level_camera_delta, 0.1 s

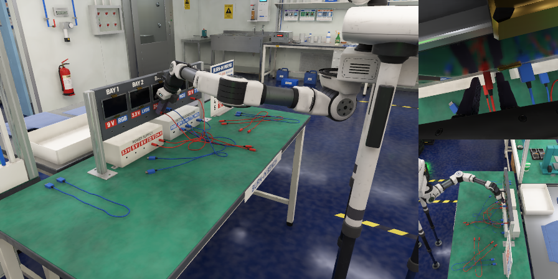R -223 414 1304, -44 86 27, 51 0 86, 26. Base. Camera 587, 0 39 92, 100 1 0

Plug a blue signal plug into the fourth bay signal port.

R502496498500500500500 B500500500
